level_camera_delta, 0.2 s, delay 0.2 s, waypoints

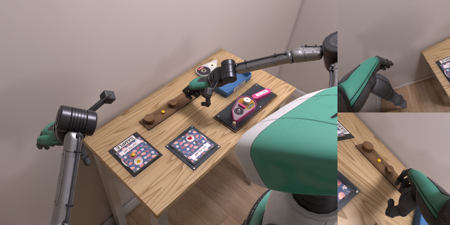R 103 830 831, 1 100 1, -83 0 56, 26, tips 16 18 108, 17 73 108, 6 44 75, -10 40 66, -22 40 59. L -255 619 449, 0 100 0, 81 0 -58, 96, tips 15 12 123, 21 -106 124, 4 -106 125, -13 -107 122, -28 -104 102. Base. Camera 1682, -1 73 68, 100 1 0

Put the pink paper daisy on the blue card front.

R499501543499490501498t500502498i501500500m500499500r500500501l501499500 L499498501500500500500 B500499500
